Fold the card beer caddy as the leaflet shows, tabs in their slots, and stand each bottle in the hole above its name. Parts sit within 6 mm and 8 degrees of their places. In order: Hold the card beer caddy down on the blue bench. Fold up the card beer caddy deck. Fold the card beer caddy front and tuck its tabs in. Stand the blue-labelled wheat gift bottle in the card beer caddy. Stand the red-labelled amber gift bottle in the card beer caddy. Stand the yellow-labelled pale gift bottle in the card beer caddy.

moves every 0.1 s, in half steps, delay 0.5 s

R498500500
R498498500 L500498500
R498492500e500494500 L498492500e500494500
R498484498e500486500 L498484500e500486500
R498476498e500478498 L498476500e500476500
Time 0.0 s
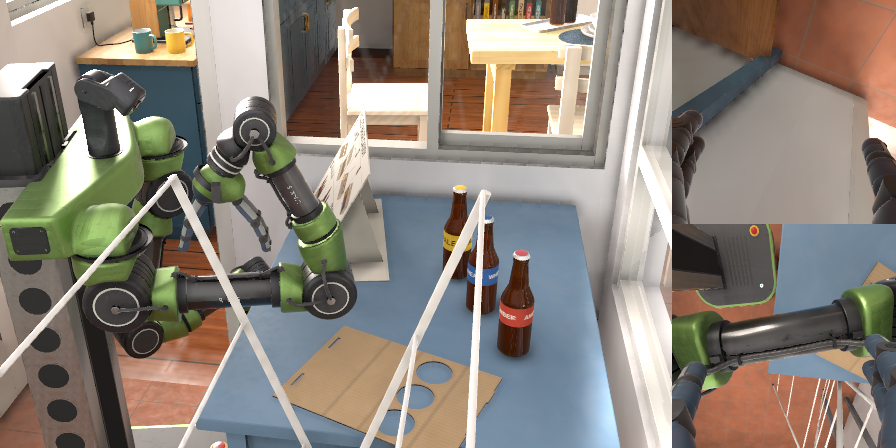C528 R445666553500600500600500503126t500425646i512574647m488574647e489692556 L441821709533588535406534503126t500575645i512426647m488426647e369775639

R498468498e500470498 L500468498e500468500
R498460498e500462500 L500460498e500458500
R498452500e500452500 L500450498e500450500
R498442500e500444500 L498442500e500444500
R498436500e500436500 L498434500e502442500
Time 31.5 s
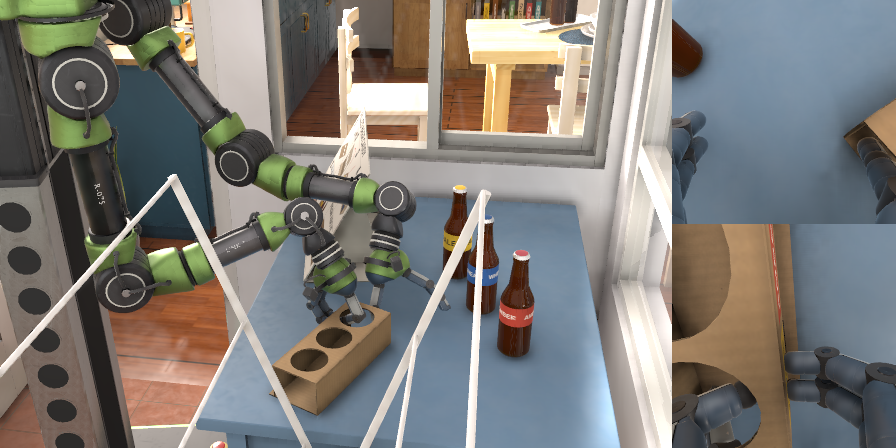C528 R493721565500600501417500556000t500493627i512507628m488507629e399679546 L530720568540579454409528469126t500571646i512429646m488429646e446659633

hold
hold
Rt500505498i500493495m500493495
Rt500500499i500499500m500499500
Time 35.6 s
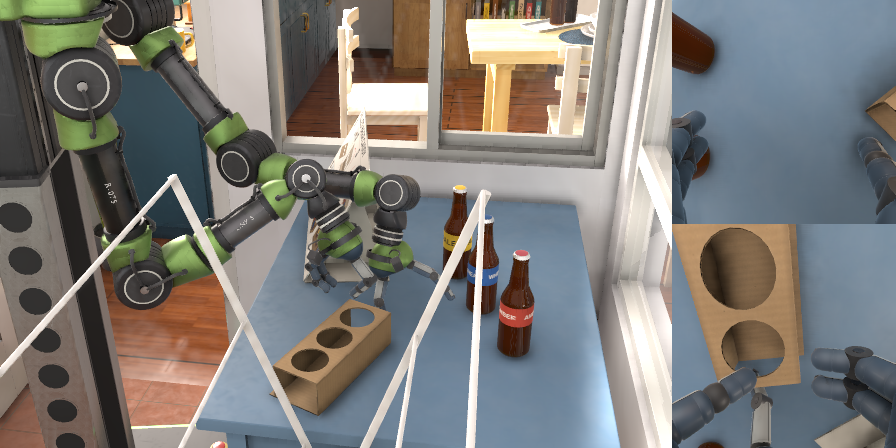C528 R496701562500600501417500556040t500471629i512528631m488527630e406679548 L533717572543585471410540483126t500572646i512429646m488429646e447657629

R409482464496512499500 L527382513495478503500t500489499i500512500m500512500
R398486462494514499500i500502501 L528362515493472506500t500490500i500512500m500512500
R394496463492514500500 L529352521489466506500t500489500i500512500m500512500
R394508461492516500500 L530350526488460509500t500490500i500505500m500505500
R395522459492514500500 L535354540484450513500t500496500i500504500m500504500
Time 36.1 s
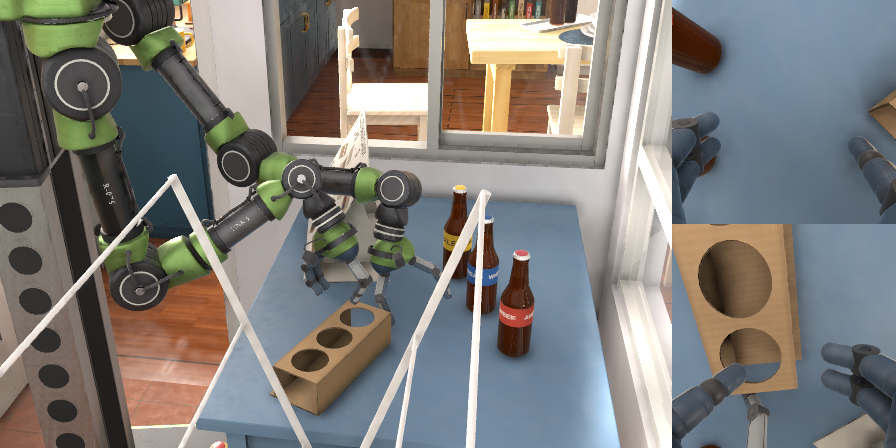C528 R492700560500600499418500557061t500460639i512538640m488538640e400679546 L535712573544585472410539480101t500560646i512442647m488442647e448657629

R401532455492514500500 L539362551481442516500t500501500i500501500m500501500
R408542450492514500500 L552380563476434521500t500496500i500505500m500505500
R413548445492514500500 L562404573474432524500t500497500i500502500m500502500
R420552439492512500500 L577434574472436524500t500494500i500505500m500505500
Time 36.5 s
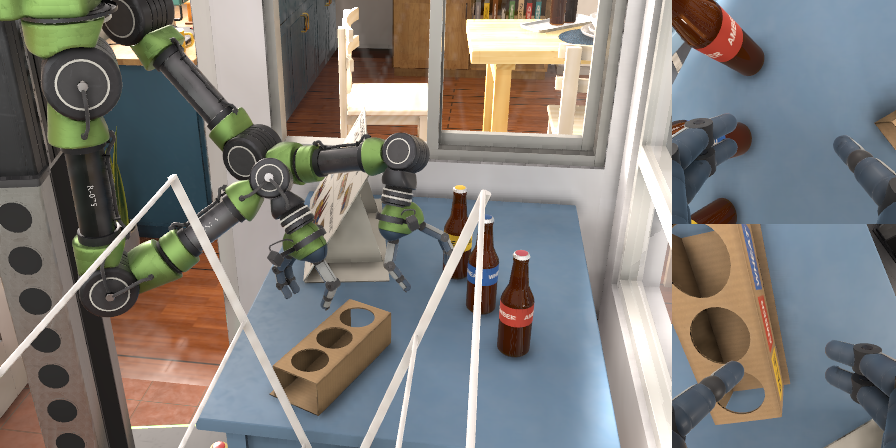C528 R476698554501600496422503563065t500459641i512541642m488541642e386679542 L540691576545586475413535465073t500547646i512457647m488457647e452653630

R425552434492510500500 L582464569472442524500t500499500i500499500m500499500
R430552429492510500500 L576498550477454519500
R436548430492510500500 L561524528482468514500i500498500m500498500
R447538442 L541538510491482508500t500501500
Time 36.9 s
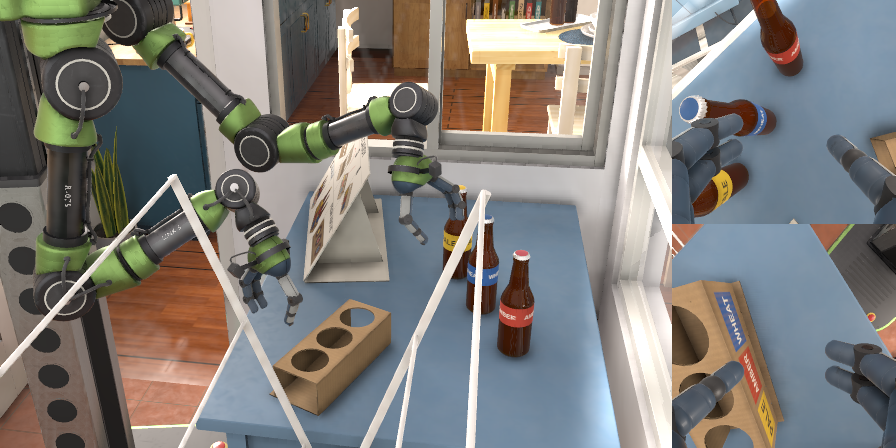C528 R461703547501600492428506569065t500459641i512541642m488541642e368674535 L547670583544587480427523436066t500543646i512460647m488460647e460647633

R460526455496506501500 L526538499
R474514475 L514528497
hold
R493502497
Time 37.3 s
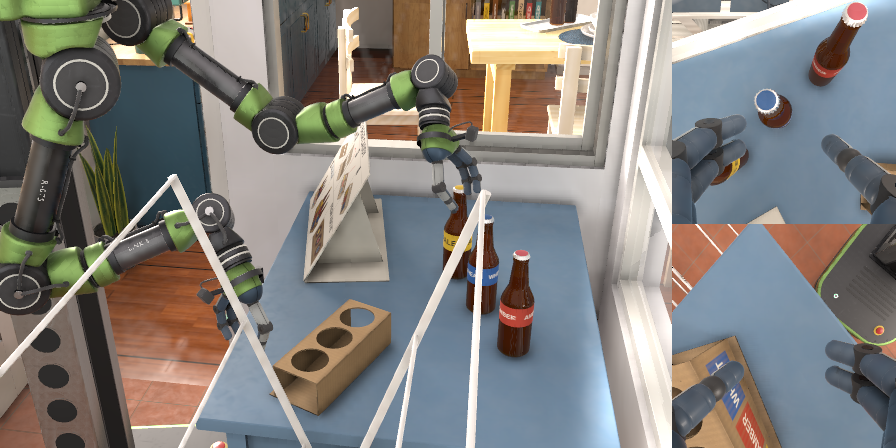C528 R449712536500599488432509573065t500459641i512541642m488541642e353668535 L559665593538590481448504415063t500541646i512460647m488460647e467640638

hold
hold
hold
hold
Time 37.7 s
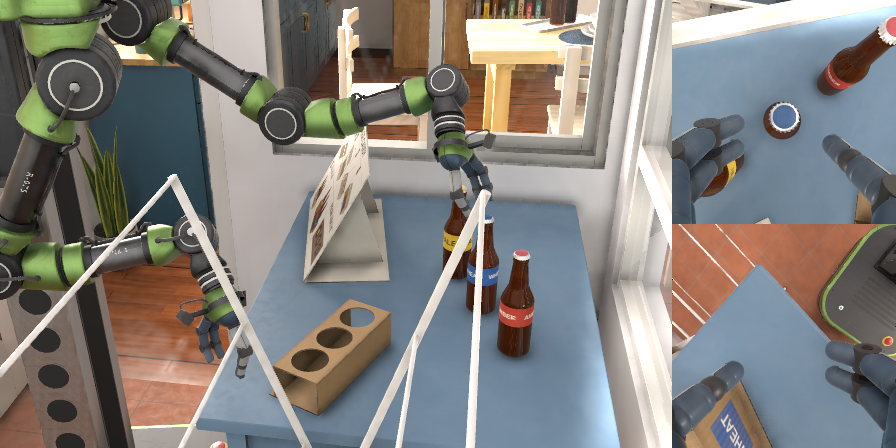C528 R443716529499599486434510575065t500459641i512541642m488541642e346665538 L564671593537591480453500412064t500541646i512460647m488460647e469637638

L500506498t500496500i500504500m500504500
L505518497t500495500i500505500m500505500
L511534494t500495500i500505500m500505500
L514546491t500495500i500505500m500505500
L514544491t500495500i500505500m500505500
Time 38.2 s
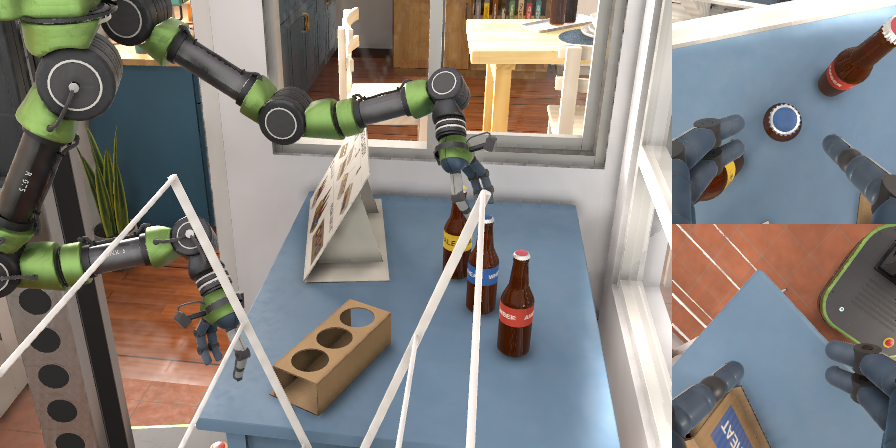C528 R443716529499599486434510575065t500459641i512541642m488541642e346665538 L564671593537591480453501412064t500541646i512460647m488460647e469638638

L512536491t500495500i500505500m500505500
L507522496t500494500i500505500m500505500
Lt500494500i500505500m500505500
Lt500494500i500505500m500505500
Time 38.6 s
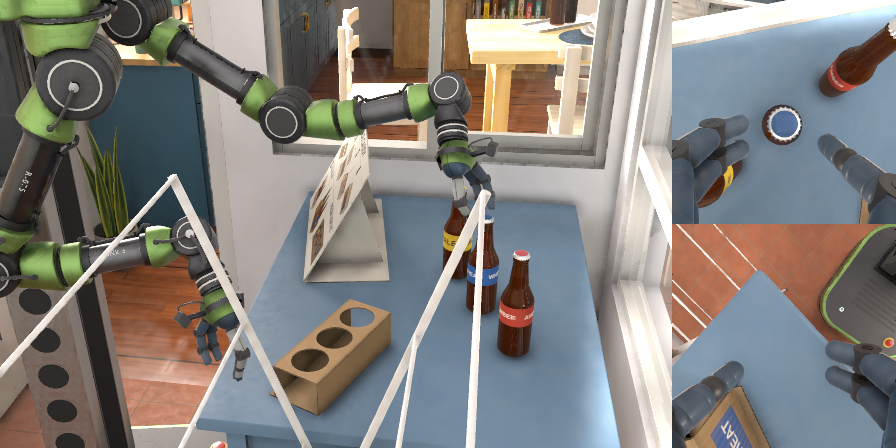C528 R443716529499599486434510575065t500459641i512541642m488541642e346665538 L566677592537591480453501412052t500535646i512466647m488466647e470636638

Lt500494500i500505500m500505500
Lt500494500i500505500m500505500
Lt500494500i500505500m500505500
Lt500494500i500505500m500505500
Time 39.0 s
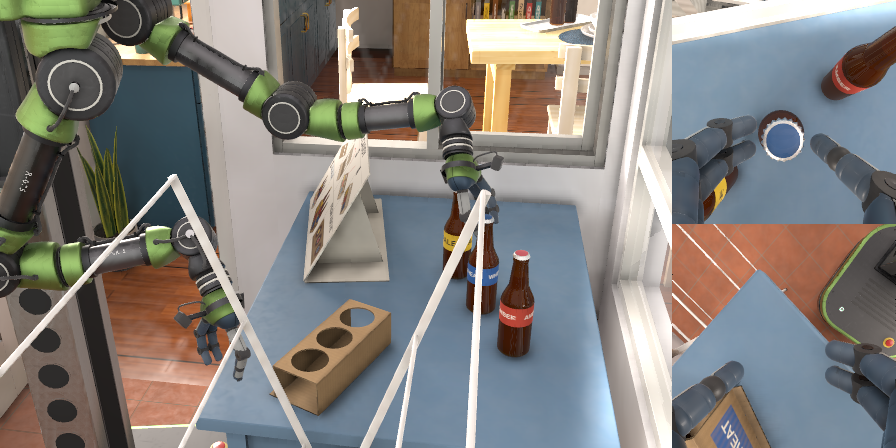C528 R443716529499599486434510575065t500459641i512541642m488541642e346665538 L568681591537591481453501412041t500529646i512471647m488471647e471634637

Lt500499500i500505500m500505500
Li500502500m500505500
Lt500497499m500501500
Lt500487496i500507498m500506498
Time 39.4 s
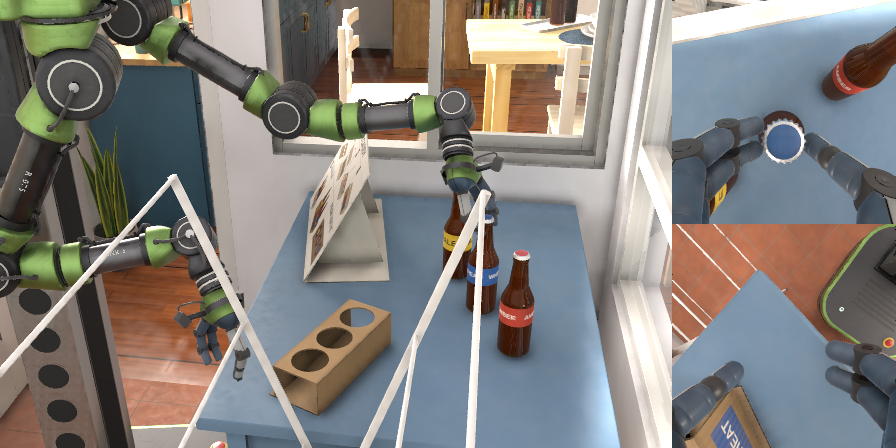C528 R443716529499599486434510575065t500459641i512541642m488541642e346665538 L568681591537591480453501412028t500522646i512477647m488477647e471634637

Lt500479491i500514495m500512495
Lt500475488i500519493m500518493
Lt500477489m500518493
Li500519493
hold
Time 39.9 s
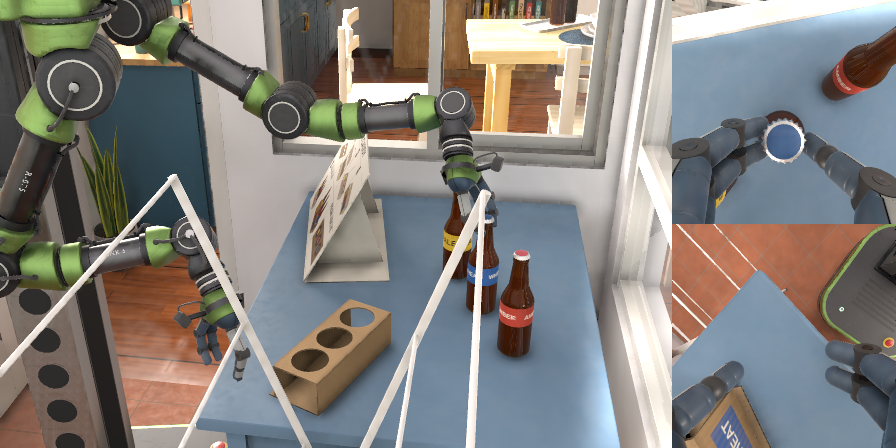C528 R443716529499599486434510575065t500459641i512541642m488541642e346665538 L568681591537591480453501412024t500521646i512479647m488480647e471634637

hold
hold
L498494500498500500500
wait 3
L496480501
L496464501
L491440496
L481424490
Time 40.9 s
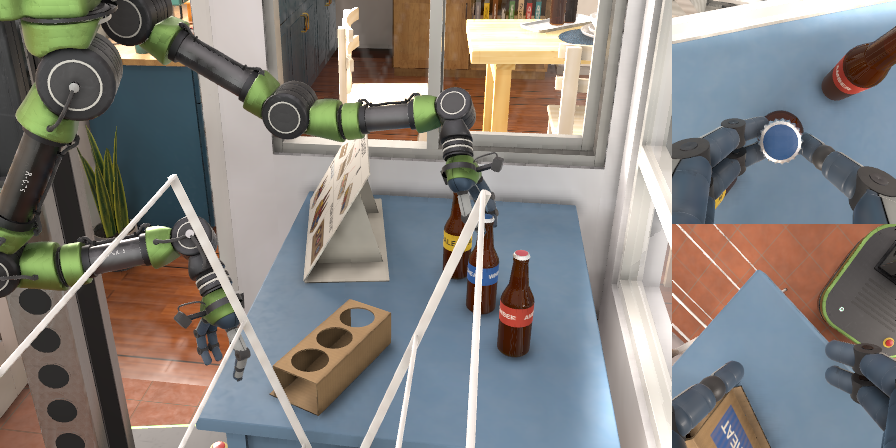C528 R443716529499599486434510575065t500459641i512541642m488541642e346665538 L568681591537591480453500412021t500518645i512480647m488480647e471634637

L455414471500502500500
L429418452502504500500
L406428434502508500500
L394436424502510500500
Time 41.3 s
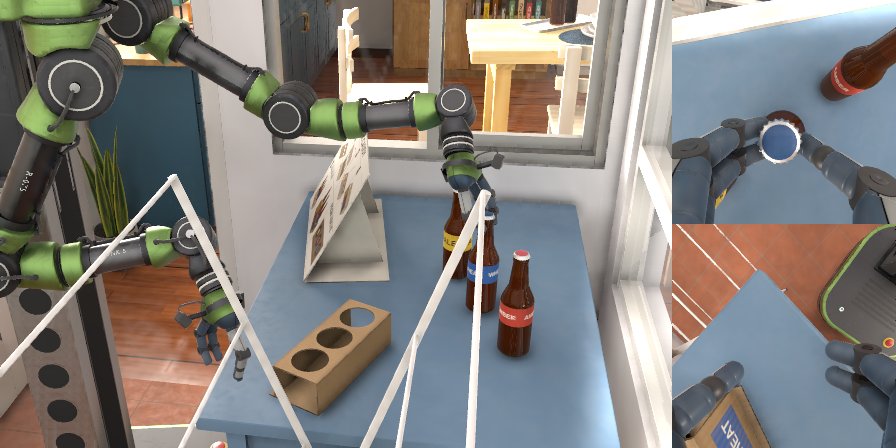C528 R443716529499599486434510575065t500459641i512541642m488541642e346665538 L568677591537591480453500412020t500517645i512480647m488480647e471634637

L389444421500512500500t500479491i500520492m500519493
L385450420500512500500
L385456420500514500500
L383458418500514500500
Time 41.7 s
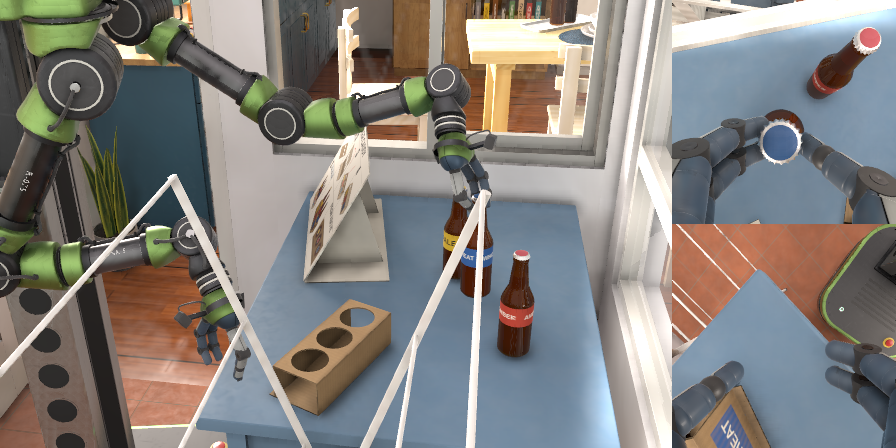C528 R443716529499599486434510575065t500459641i512541642m488541642e346665538 L557664583537591480450501413020t500517645i512479647m488480647e467639634

L382462416500516500500
L382464416500516500500
L382468416500518500500
L382472416500518500500
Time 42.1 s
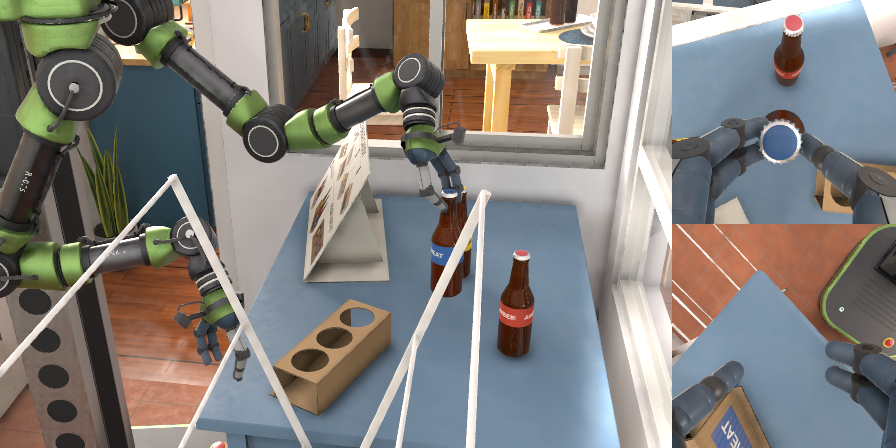C528 R443716529499599486434510575065t500459641i512541642m488541642e346665538 L542657572536591478446501416020t500518645i512480647m488481647e460645628

L380476417500518500500
L380478417500518500500
L380484415500518500500
L380490415500518500500
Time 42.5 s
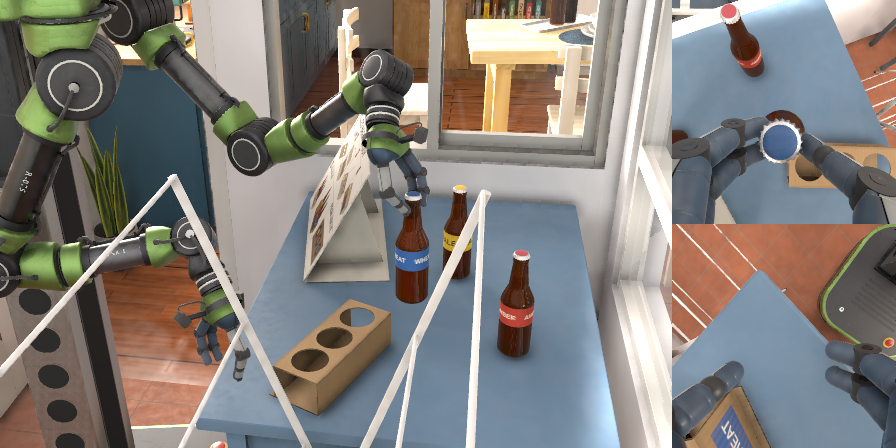C528 R443716529499599486434510575065t500459641i512541642m488541642e346665538 L524652558534591475439502421020t500518645i512480647m488481647e453649621

L380498415500518500500
L384504416500518500500
L397518428500516500500
L416530440500512500500
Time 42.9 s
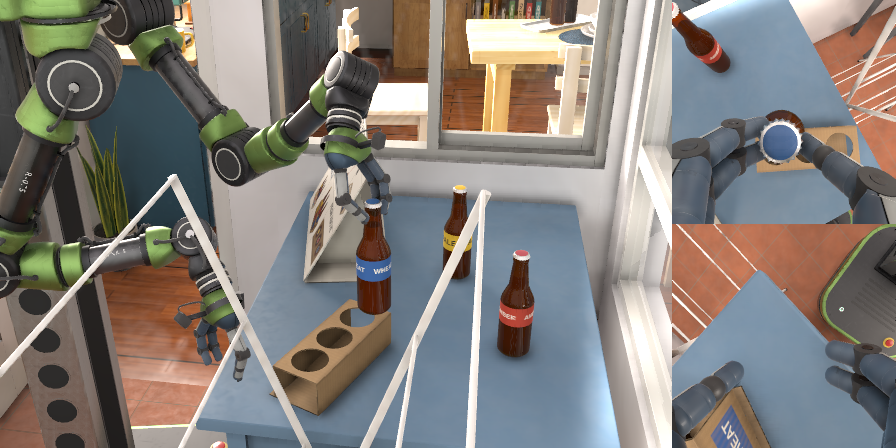C528 R443716529499599486434510575065t500459641i512541642m488541642e346665538 L505649545532591472431502427020t500518645i512480647m488481647e445651615

L443538463
L468536482
L487524495
L494512501
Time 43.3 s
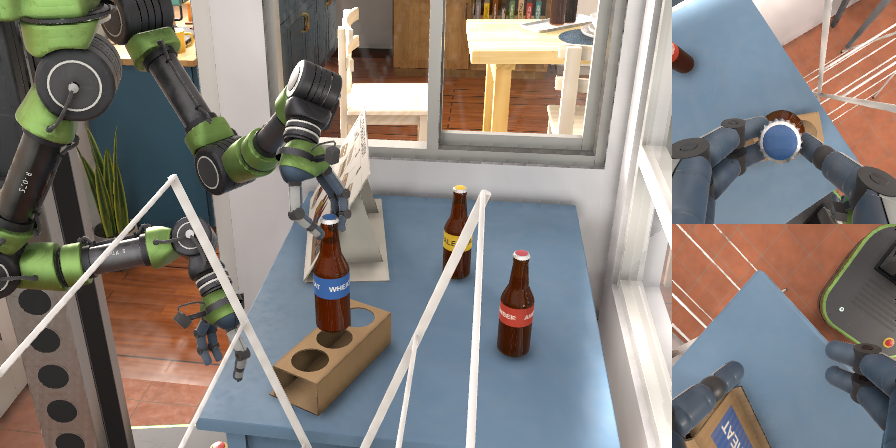C528 R443716529499599486434510575065t500459641i512541642m488541642e346665538 L487650531529591470425503434020t500518645i512480647m488481647e437653608

hold
hold
hold
L498504502
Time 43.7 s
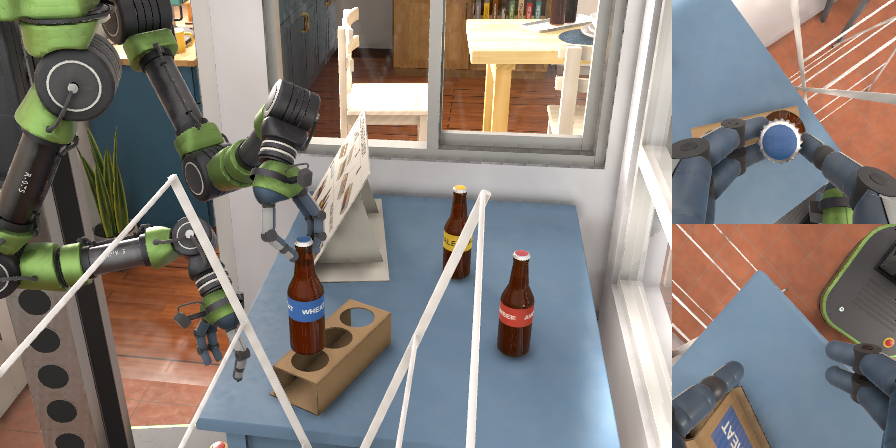C528 R443716529499599486434510575065t500459641i512541642m488541642e347665538 L480657526528591469423503437020t500518645i512480647m488481647e433656608

L501514504502500500500
L503526504
L501536504
L498552502500500500500
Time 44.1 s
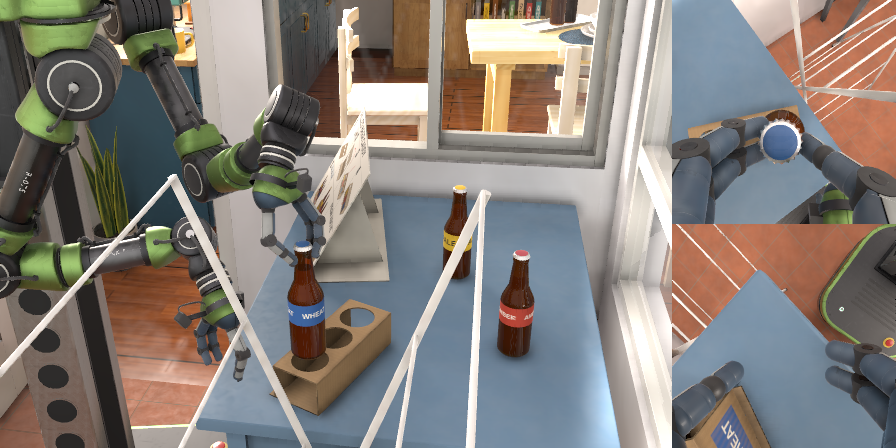C528 R443716529499599486434510575065t500459641i512541642m488541642e346665538 L480657526528591469423502437020t500518645i512480647m488481647e432656608

L496568503
L496578503
L497578505
L497564505
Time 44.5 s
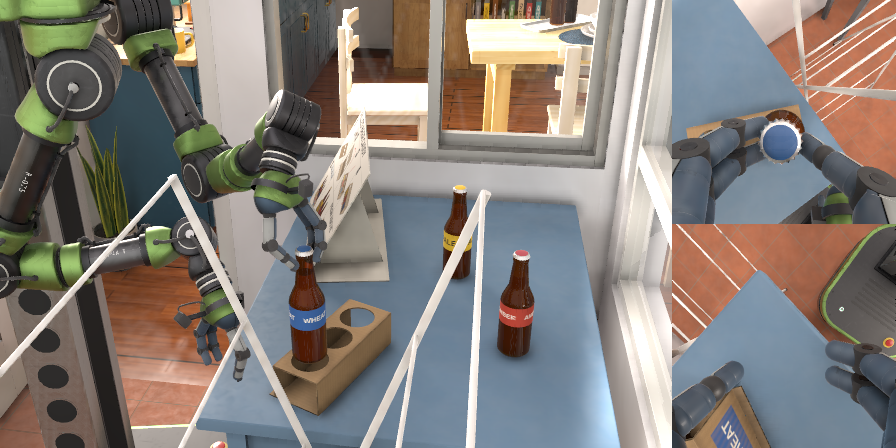C528 R443716529499599486434510575065t500459641i512541642m488541642e346665538 L481662526528591470423503437020t500518645i512480647m488481647e432657609

L497548505
L496526503
hold
hold
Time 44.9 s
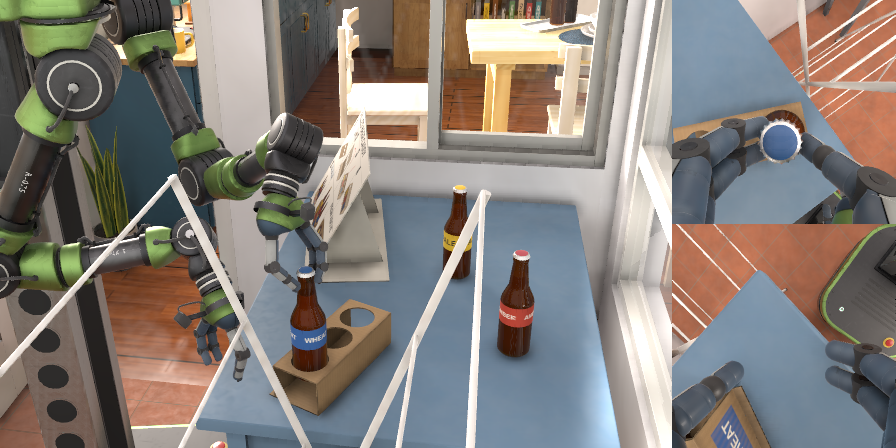C528 R443716529499599486434510575065t500459641i512541642m488541642e346665538 L481673526528591470423503437020t500518645i512480647m488481647e429661613

hold
hold
L498498502t500484494i500516494m500515494
Lt500495498i500505498m500505498
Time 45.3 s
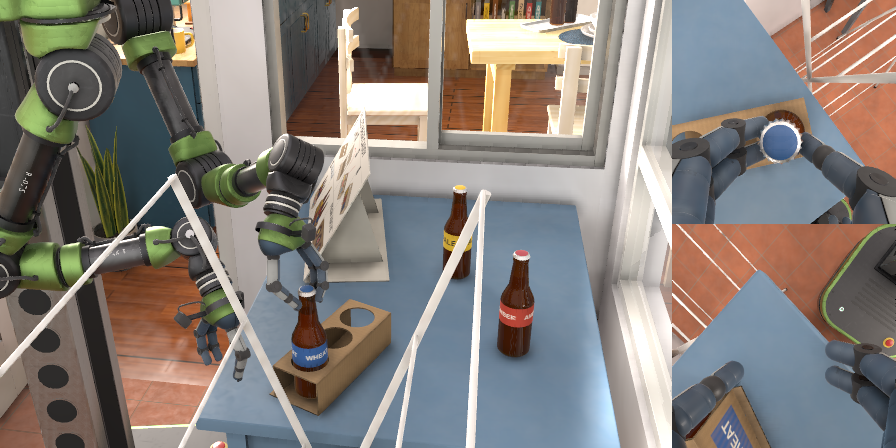C528 R443716529499599486434510575065t500459641i512541642m488541642e346665538 L481680526528591470423503437020t500518645i512480647m488481647e427663615

Lt500501500i500499500m500499500
L496496503t500502500i500498500m500498500
Lt500502500i500497500m500497500
Lt500503500i500496500m500496500
Lt500512500i500489500m500489500
Lt500520500i500483500m500482500
Lm500485500
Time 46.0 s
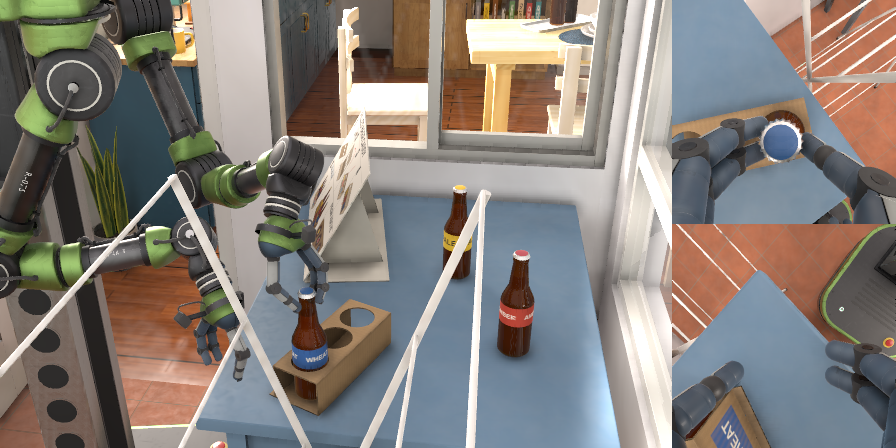C528 R443716529499599486434510575065t500459641i512541642m488541642e346665538 L481680526528591470423503437025t500520645i512478647m488479647e427663615

hold
hold
Li500499500
hold
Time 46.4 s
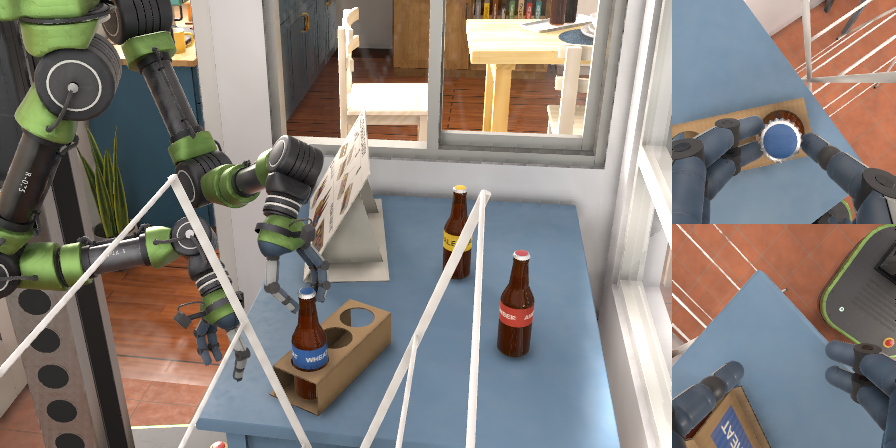C528 R443716529499599486434510575065t500459641i512541642m488541642e347665538 L481680526528591470423503437047t500532646i512468647m488468647e427663615

hold
hold
hold
L496496503
L493484506
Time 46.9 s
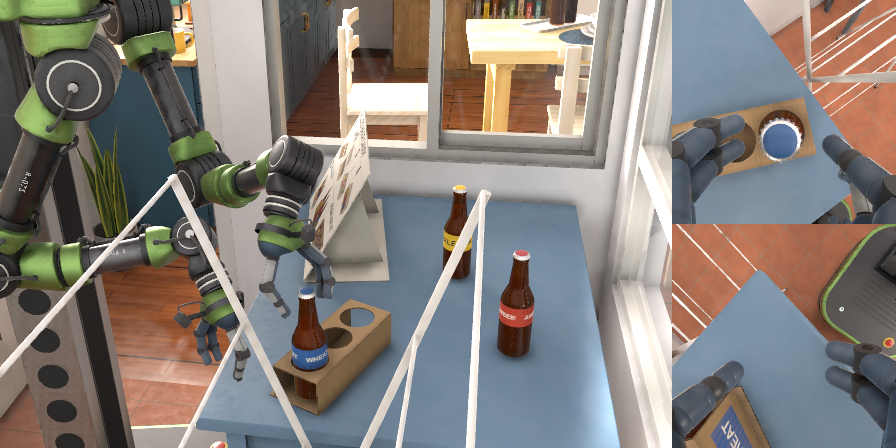C528 R443716529499599486434510575065t500459641i512541642m488541642e347665538 L481680526528591470423503437065t500541645i512459647m488460647e427663615

L490470510
L483448518500498500500
L485430526498494500500
L505420536495486497500
L536418544493474495500
L578428551490466492500
L612442556488460490500
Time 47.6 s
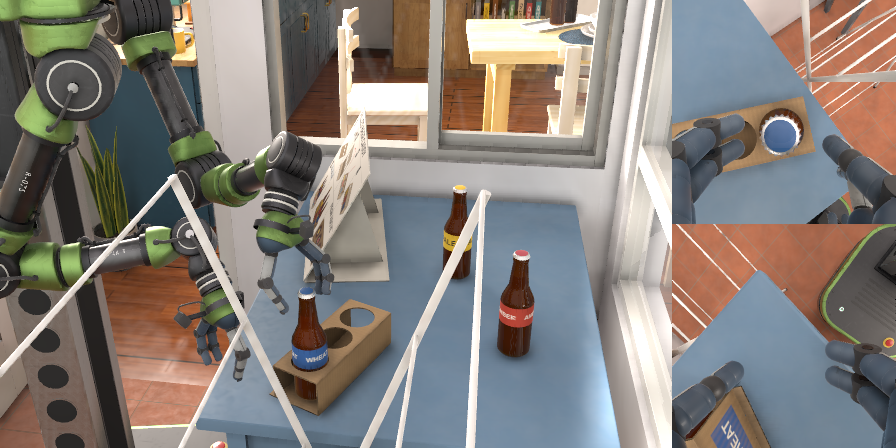C528 R443716529499599486434510575065t500459641i512541642m488541642e347665538 L480676527528591470423503437065t500541645i512459647m488460647e427663615

L634460556487460488500
L646474555489460486500
L652488554491462486500
L654500552491462486500
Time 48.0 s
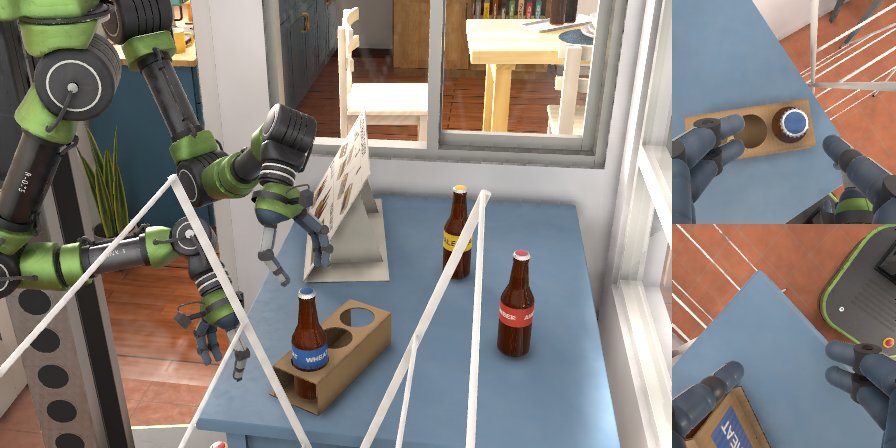C528 R443716529499599486434510575065t500459641i512541642m488541642e346665538 L484664533533589470430502428065t500541645i512459647m488460647e429662615

L654506552490464484500
L653512550492464483500
L655516547494466483500
L655520545494466481500
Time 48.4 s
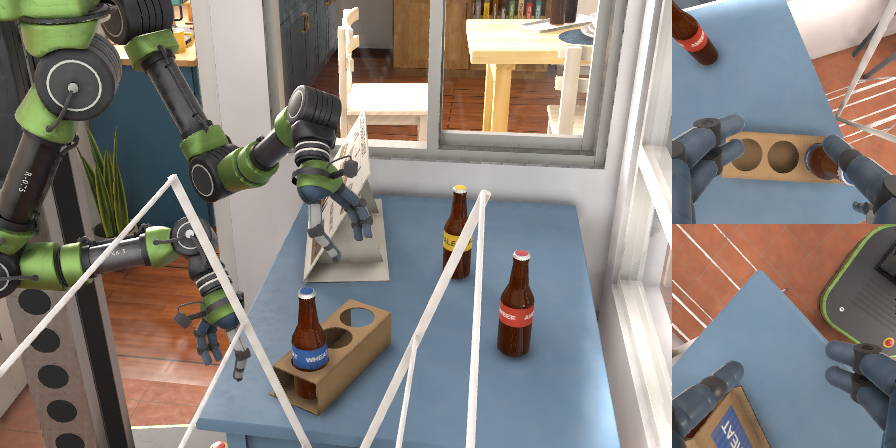C528 R443716529499599486434510575065t500459641i512541642m488541642e346665538 L506659541545585473447501415065t500541645i512459647m488460647e436660618

L654526541494466481500
L649530538495466478500
L633538529496468480500
L612546517497474484500
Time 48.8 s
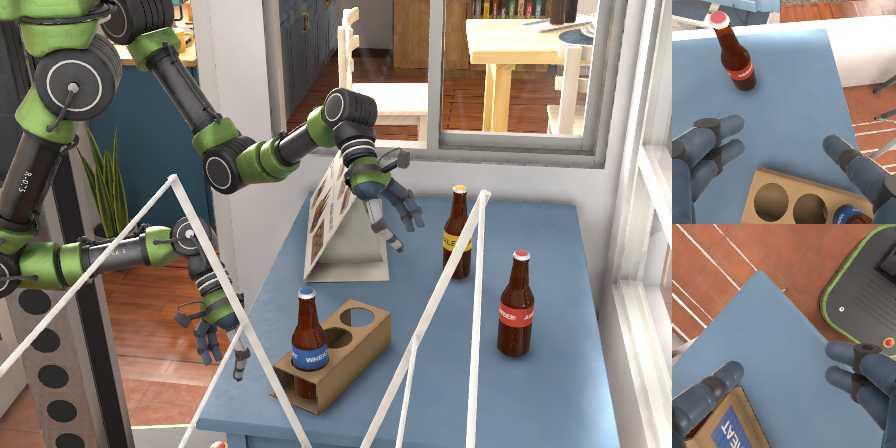C528 R443716529499599486434510575065t500459641i512541642m488541642e346665538 L531661549556580480465500406065t500541645i512459647m488460647e444656620

L581546508498484488500
L556540503
L529526500
hold
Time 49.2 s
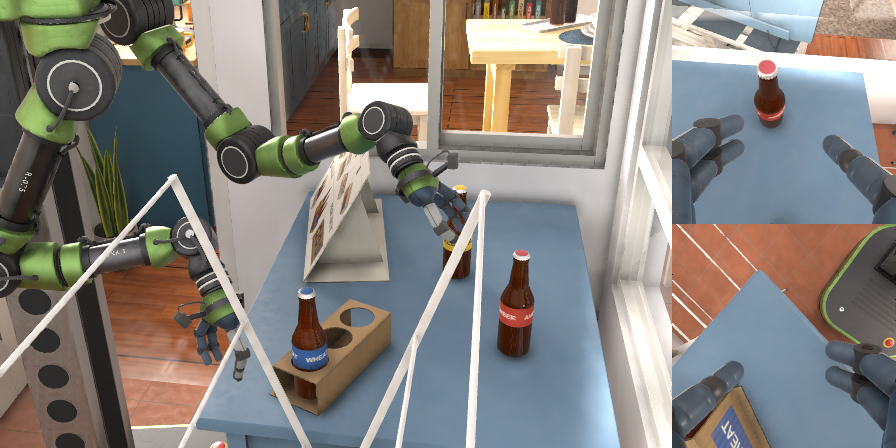C528 R443716529499599486434510575065t500459641i512541642m488541642e346665538 L556665555566574489483500401065t500541645i512459647m488460647e451650620

hold
hold
hold
hold
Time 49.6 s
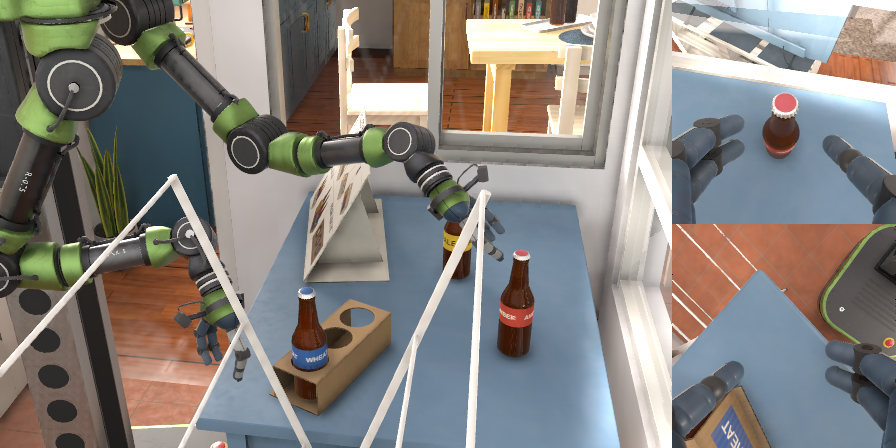C528 R443716529499599486434510575065t500459641i512541642m488541642e346665538 L567672555570571493490500401065t500541645i512459647m488460647e456645619

hold
L506508501t500495500i500505500m500505500
L516516501
L532530497t500495500i500505500m500505500
L542538497t500495500i500505500m500505500
L542540497t500495500i500505500m500505500
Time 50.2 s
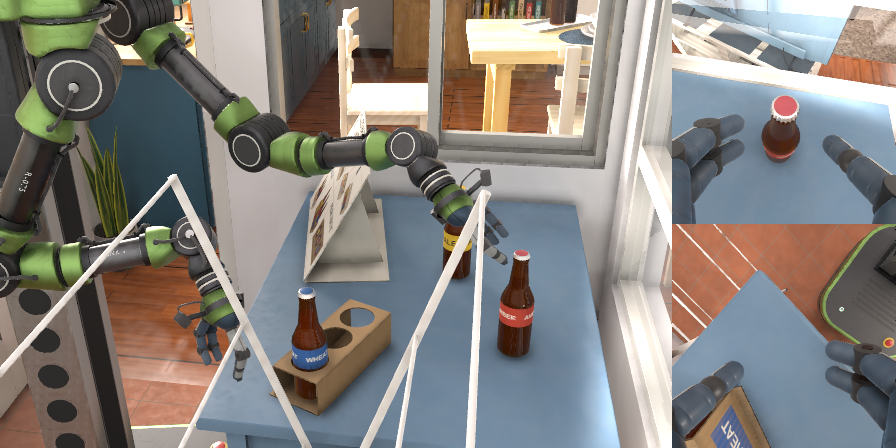C528 R443716529499599486434510575065t500459641i512541642m488541642e346665538 L568672555571571493490500401065t500541645i512459647m488460647e456645619

L535534499t500495500i500505500m500505500
L520520500t500495500i500506500m500505500
L509508502t500495500i500506500m500506500
Lt500495500i500506500m500506500
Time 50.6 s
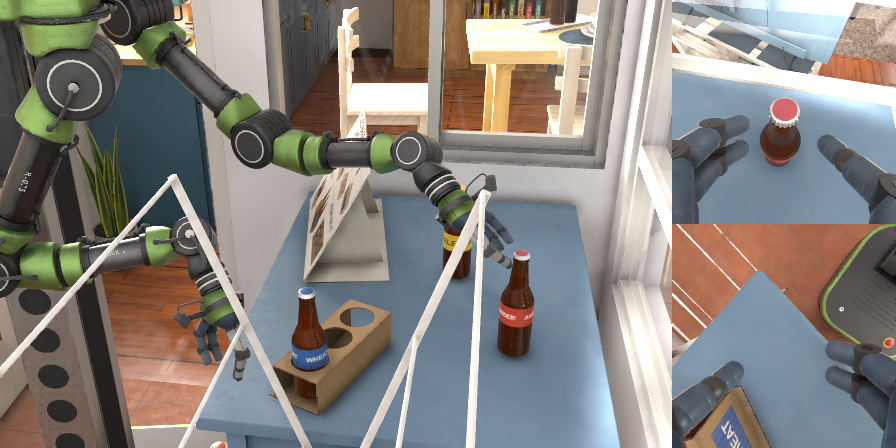C528 R443716529499599486434510575065t500459641i512541642m488541642e346665538 L572677555570571493490500401053t500535645i512465647m488465647e459640618

L498498502t500495500i500506500m500506500
Lt500495500i500506500m500506500
Lt500495500i500506500m500506500
Lt500495500i500506500m500506500
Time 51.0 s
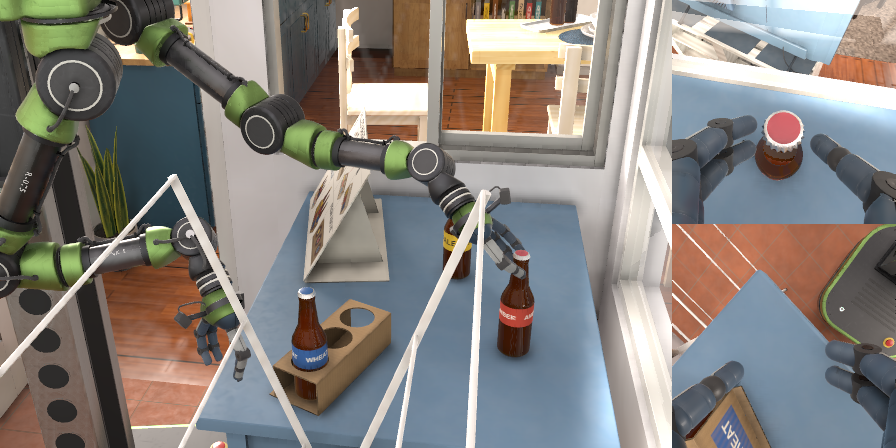C528 R443716529499599486434510575065t500459641i512541642m488541642e346665538 L577681554571571493490500400039t500528645i512472647m488472647e463633617

Lt500495500i500506499m500501499
Lt500496499i500504499m500504499
Lt500488495i500510496m500511496
Lt500480491i500517493m500518494
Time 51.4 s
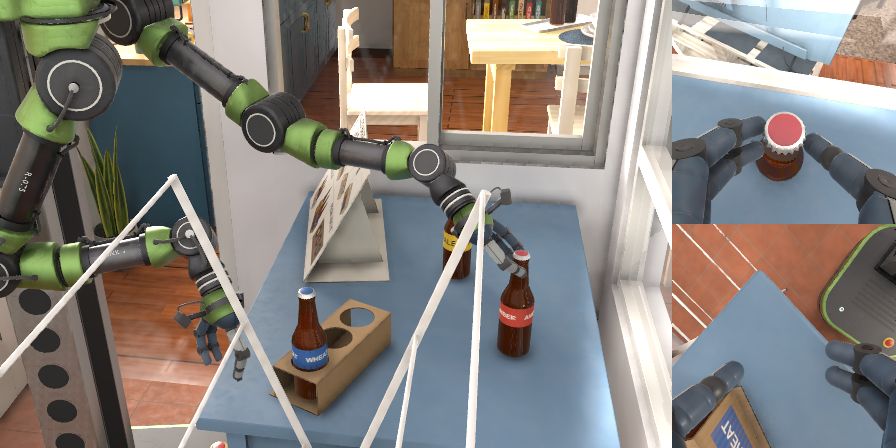C528 R443716529499599486434510575065t500459641i512541642m488541642e346665538 L577681554570571493490500401028t500523645i512479647m488478647e464633617

Lt500478490i500519492m500519493
Lm500519493
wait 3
L496482503
L496464501
L490440500500504500500
L477422499500510498500
L444414497500520500500
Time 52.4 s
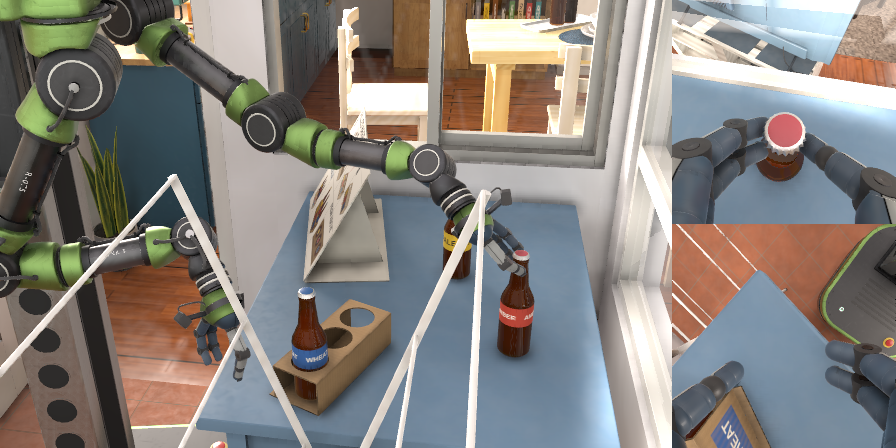C528 R443716529499599486434510575065t500459641i512541642m488541642e346665538 L577681554570571493490500401022t500520645i512481647m488480646e464633617

L413418494500528500500
L386424491502534500500
L369432489502538500500
L360440486502540500500
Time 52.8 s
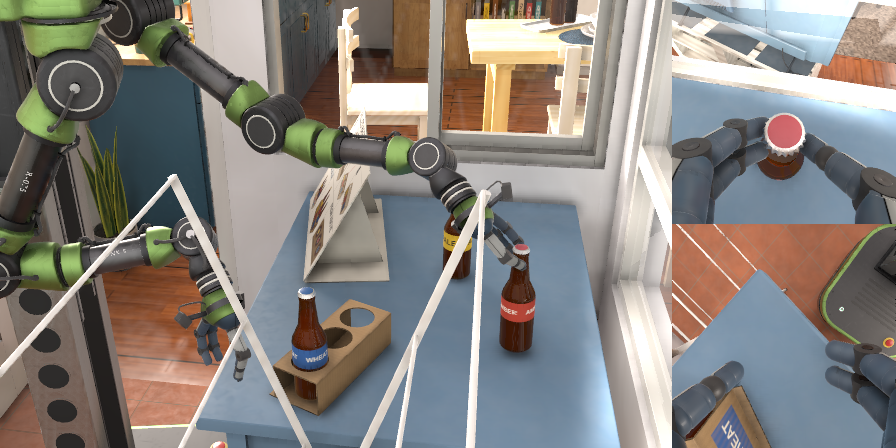C528 R443716529499599486434510575065t500459641i512541642m488541642e346665538 L576675554570571492488500401022t500520645i512481647m488480646e463635617

L358444487500540500500
L356450485500540500500
L356456485500542500500
L354462484500542500500
